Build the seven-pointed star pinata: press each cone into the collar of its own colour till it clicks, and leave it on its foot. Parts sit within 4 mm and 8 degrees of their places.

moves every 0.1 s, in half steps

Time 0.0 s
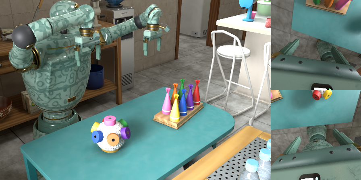C525 R444614577501600500437500422110e390572529 L520625647500600500436500423110e504595714

R498498501 L498498501
B501502494
B505507480
R500500500 B511513461
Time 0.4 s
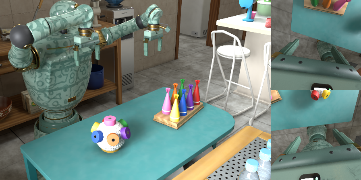C525 R443614575501600500434500425110e388572529 L522625642500600500434500425110e507595711

B515518447
B516520442
B515519445
B512516456
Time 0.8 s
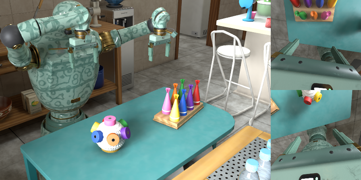C525 R440614566501600500423500437110e378572530 L529625620499600500422500437110e525595691

B507510473
L499500501
hold
hold
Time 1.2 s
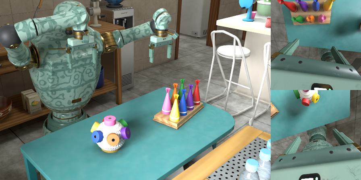C525 R439614565501600500421500439110e375572531 L529625616500600500420500439110e529595684

hold
hold
hold
hold
R499494501 L499494501
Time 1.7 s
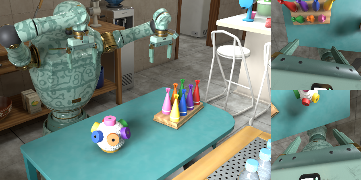C525 R439614565501600500421500439110e375572531 L529625616499600500420500439110e529595684

R497480503e496482507 L497480503e492474506
R496462504499500499500e491464513 L496462504499500499500e488452508
R496450504e490452518 L496448504e486440506
R497452503e490452518 L497450503e487442502
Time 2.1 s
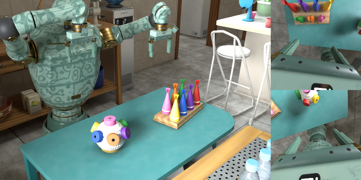C525 R438606566501600499421500439110e374565533 L529616616500600500420500439110e527586686

R501460499e492458515 L501460499e489448501
R503476497501500501500e495468509 L503476497501500501500e492458500
R503492497 L503492497e497478497
Le499492499
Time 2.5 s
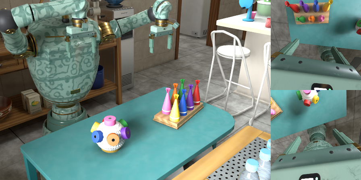C525 R439602565500600500421500439110e373558536 L529612616499600500421500439110e525578686

hold
hold
hold
R504504496500500500475 L507504507500502500460
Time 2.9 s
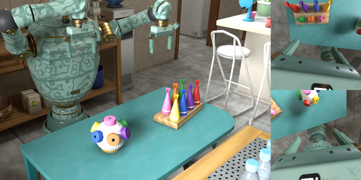C525 R439602565501600500421500439110e373559535 L530612616500600500420500439110e525578686

R512518487 L519516509500504500460
R524536473500504500500 L532530512500514500460
R535550461500510500500 L541538515500526500484
R544562454500518500500 L541538517500532500500
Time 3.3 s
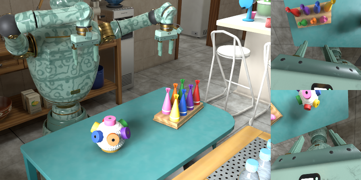C525 R445611558500600500418500443085e376563534 L537619618499600500413499451055e526582687

R548568449500524500500 L536536516500536500500
R547572448499526499500 L535532515500536497500
R547574448499526499500 L533532514500536497500
R548574449499526499500 L533532514500538500500
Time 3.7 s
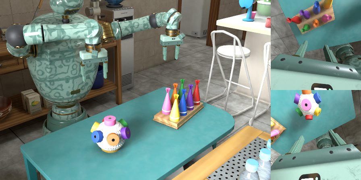C525 R455626547500600500409500460085e383572531 L544627621500600500403500476055e527588690

R548574449499526499500 L533532514500538500500
R547574448499526499500 L533532514500538500500
R545576449501526499500 L531532514499536499500
R541574457500520497500 L531532514499536499500
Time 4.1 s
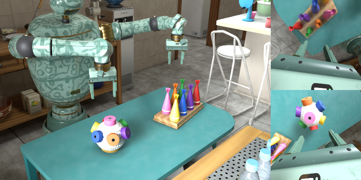C525 R465643536500600501403500477085e392582531 L552634624500600500400500503055e528593691

R535566464499514499500 L532534512501538499500
R521548476 L531534514501538499500
R512532487499502499500 L529536512500536500500
R504514496 L532542515499534499500
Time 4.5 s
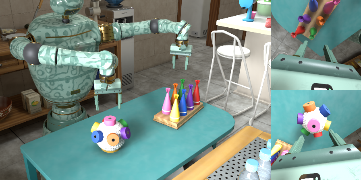C525 R469652532500600500402500481085e397589532 L558642626499600500405499530055e528597692

L533546514499530499500
L526540510501520499500
L514530505501510499500
hold
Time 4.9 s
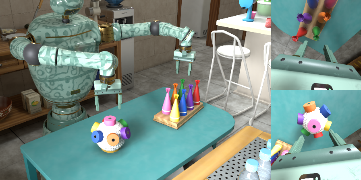C525 R469653532500600500402500481085e397590532 L563650628500600500409500542055e528600692

L500504503
hold
hold
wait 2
R499498501 L499496501
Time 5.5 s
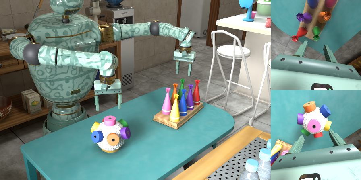C525 R469652532500600500402500481085e397590532 L563650628500600500409500542055e528600692

hold
L497498500
L497498500
hold
hold
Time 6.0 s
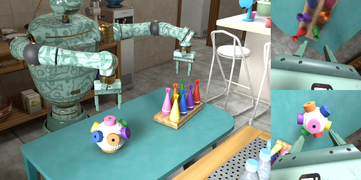C525 R469652532500600500402500481085e397590532 L563650628500600500409500542055e528600692

hold
Le500514500
Le500526500
Le501530496
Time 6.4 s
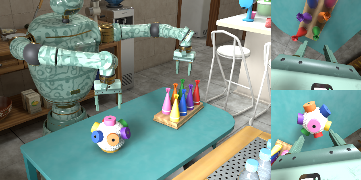C525 R469652532500600500402500481085e397590532 L563650628500600500409500542055e528603692

L500498500e500526497
Le501526493
R499498501 L500496500e500528494
Le500530492
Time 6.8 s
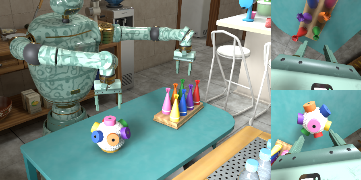C525 R469652532500600500402500481085e397590532 L563650628500600500409500542055e528609691

Le500530492
Le498532490
Le498534487
Le498532487
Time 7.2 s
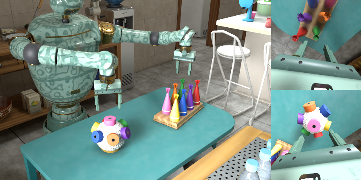C525 R469652532500600500402500481085e397590532 L563650628499600500409500542055e528615689

hold
L500498500
hold
hold
hold
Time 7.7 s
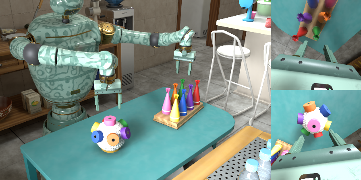C525 R469652532500600500402500481085e397590532 L563650628500600500409500542055e528618688

R501508490 L497510497
R504520480 L494526492
R506546478 L492552485
R505564483500500500481 L492574482500500497500
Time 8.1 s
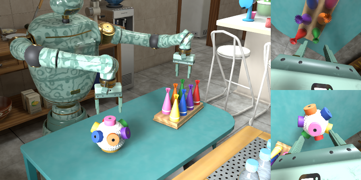C525 R470657529500600500402500481085e398593532 L562656626500600500409500542055e527621687

R504558490 L495586488e486552495
R501538496 L497582495500500500491e483550498
R499518501 L497562500e487536497
R499506501 L497538500
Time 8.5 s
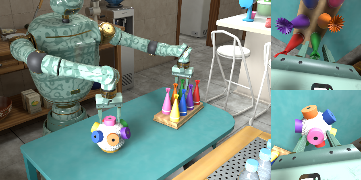C525 R471667527500600500402500481066e399598532 L561673625500600500409500542046e525630686

L500516500
hold
L499500501
R499498501500500500478 L497500500500500500482
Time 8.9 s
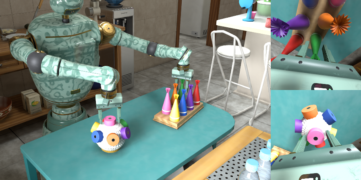C525 R471667527500600500402500481066e399599532 L561675624500600500409500542046e524631686

hold
hold
L499498501
L499496501
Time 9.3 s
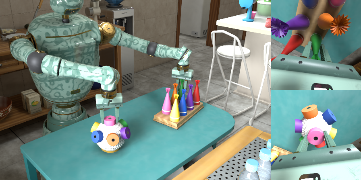C525 R471667527500600500402500481050e399598532 L561675624500600500409500542030e524631686

R499496499 L499486501
R499492499 L499470501
R499492499500490500500 L499442501499500499500
R499492501499478499500 L499418501497500500500
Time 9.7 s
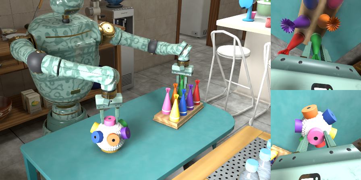C525 R471667527500600500403500476051e399598532 L561667624500600499409501542030e525628686

R499492504499464499500 L497402500492500503500
R499494501500456500500 L497396497485500508500
R500494500500460500500 L494394495477500511500
R500494500500472500500 L491398489471500514500
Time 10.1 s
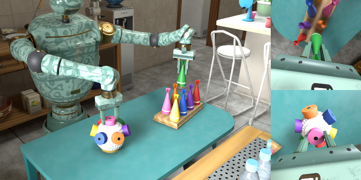C525 R471667527500600500413500450051e399598532 L561645623494599486409500542030e528618688

R499498501500484500500 L480410480470500513500
R499504501 L468428464470500513500
R499504501 L450454445468500515500e501510493
R499504501 L438478429467500516500e498530490
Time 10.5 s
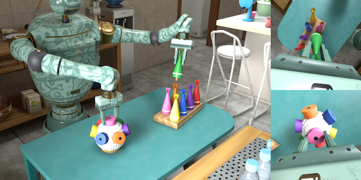C525 R471667527500600500416500446051e400598533 L553632614484592464409500542030e528615688

L433500422467502516500e494544492
L432512423465502515500e488554492
L430524425465500515500
L432530426465500515500
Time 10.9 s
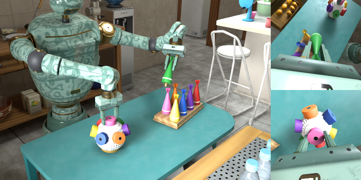C525 R471667527500600500416500446051e399598533 L538635598475578443409500542030e526625686

L433534427464502516500
L434536430464502516500e465590479
L432538435467500516500e453596474
L434542436467500516500
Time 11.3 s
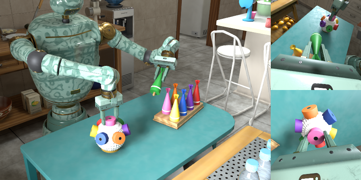C525 R471667527500600500416500446051e399598532 L524643583466558426409500542030e519644682

L434544439465500515500
L433550440468500515500
L433554443474500511500
L432558447482502508500e420570464
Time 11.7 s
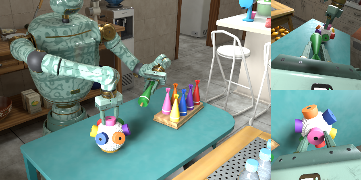C525 R471667527500600500416500446051e399598533 L510654571462538416409500542030e503662676

L435560456489502503500
L443558465495500503500
L460544478
L475530489
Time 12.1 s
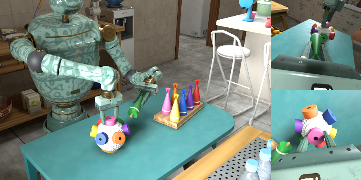C525 R471667527500600500416500446050e399598533 L500664564461534415409500542030e490671671

L488514495
hold
hold
hold
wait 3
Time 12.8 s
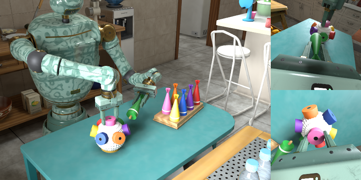C525 R471667527500600500416500446050e399598532 L499666564461534415409500542030e489672671

R499510501 L490500502
R499516501 L479502505
L465506509
L455506508
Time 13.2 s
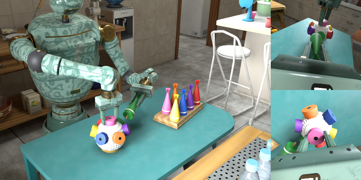C525 R471667527500600500416500446050e400598533 L494666566461534415409500542030e487673672

L456508504
L466508499501502499500
L480506493
L491504486e489506485
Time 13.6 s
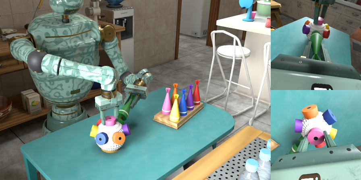C525 R471667527500600500416500446050e400598533 L487668565461535415409500542031e483675674

L493504483
L493506483
L492508482
L490508481
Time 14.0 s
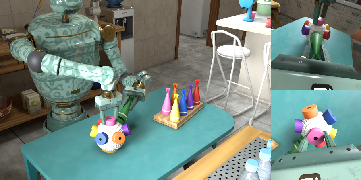C525 R471667527500600500416500446050e399598533 L486669561460535415409500542031e481676670

L493506483
L495504488
hold
L497502492
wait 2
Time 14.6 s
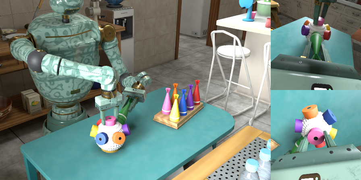C525 R471667527500600500416500446050e399598532 L485670560460535415409500542031e481676668

R500516506 L493506483
R503516508 L490508478
R503516511 L489508479
R503516511 L491506486
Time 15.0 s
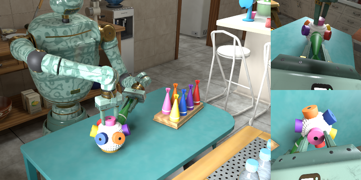C525 R471667527500600499416500446050e399598532 L485670559461536415409501542032e480676668

R502516507 L497500500
R500516503 L502494513
L504492514
L503492511
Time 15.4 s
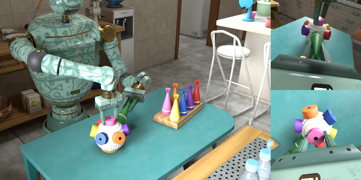C525 R471667527500600500416500445050e399598532 L485670560460535415409500542031e481676669

hold
hold
L502496504499500501525
hold
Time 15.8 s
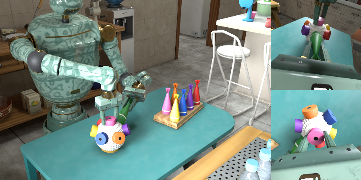C525 R471667527500600500416500445050e399598533 L486669561460535415409500542044e481676670

hold
hold
L501500501
R499508501 L505492507
R499502501 L512482516501500499500
